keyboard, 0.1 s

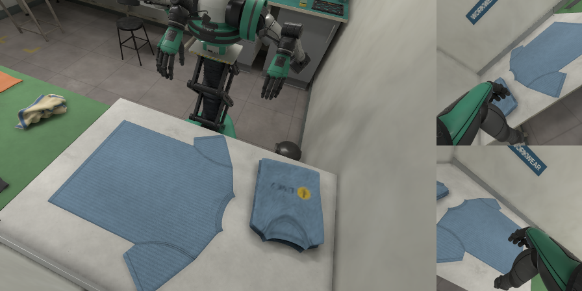R -128 477 698, 0 100 0, -38 0 -93, 84, tips 15 -3 124, 21 96 126, 4 97 125, -12 97 122, -28 97 106. L 247 535 691, 0 100 0, 38 -1 93, 84, tips 15 3 124, 21 -96 126, 4 -96 125, -12 -97 122, -28 -97 106. Base. Camera 856, 6 81 58, 100 -7 0

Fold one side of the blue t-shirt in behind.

R> a12 f6 x20 thumb 0 4 0 index 0 -3 0 middle 0 -5 0 ring 0 -5 0 little 0 -2 1 L> a7 f5 s3 x21 thumb 0 -3 0 index 0 3 0 middle 0 5 0 ring 0 5 0 little 0 2 1
